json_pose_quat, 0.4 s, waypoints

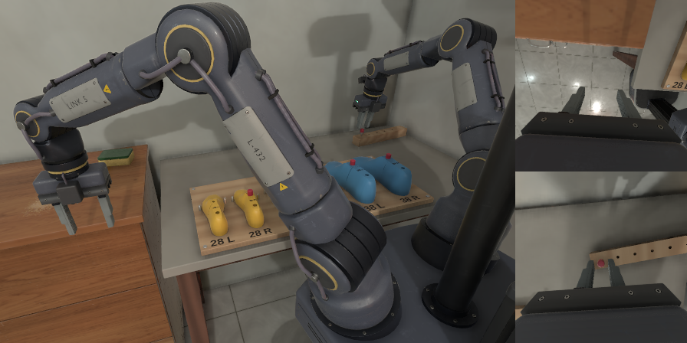R 606 -388 84, 20 -4 -98, -17 -99 1, 25. L 376 560 130, 0 0 -100, -18 -98 0, 60. Base. Camera -195 458 499, 79 -38 -49, -45 -89 -3
{"right": {"position": [0.606, -0.388, 0.084], "rotation": [0.011, 0.991, -0.085, 0.103], "gripper": 0.025}, "left": {"position": [0.376, 0.560, 0.130], "rotation": [0.002, 0.996, -0.090, -0.002], "gripper": 0.060}, "base": [0.000, 0.000, 0.000]}

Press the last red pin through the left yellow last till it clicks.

{"right": {"position": [0.606, -0.388, 0.068], "rotation": [0.011, 0.991, -0.084, 0.103]}}
